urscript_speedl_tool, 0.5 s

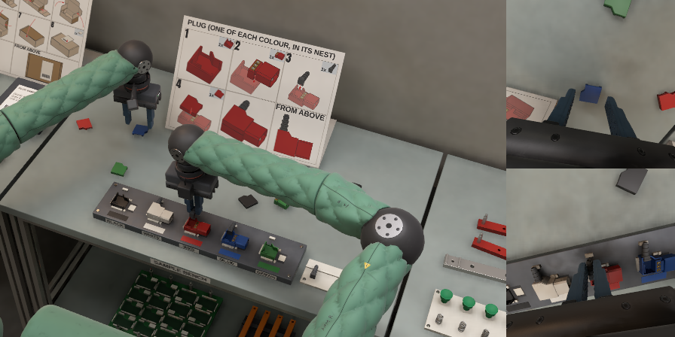R -70 1476 1259, 6 100 -1, 93 -6 -35, 10. L -227 1488 1558, 0 100 0, -97 0 24, 49. Base. Camera 1532, 3 73 69, 100 -5 0

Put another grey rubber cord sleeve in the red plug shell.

speedl(in_tool([0.003, -0.001, 0.021, 0.00, 0.00, 0.00]), a=5) # right
rq_move(255) # right
speedl(in_tool([0.000, -0.001, 0.000, 0.00, 0.00, 0.00]), a=5) # left
rq_move(142) # left
set_base([0.000, 0.000, 0.000])
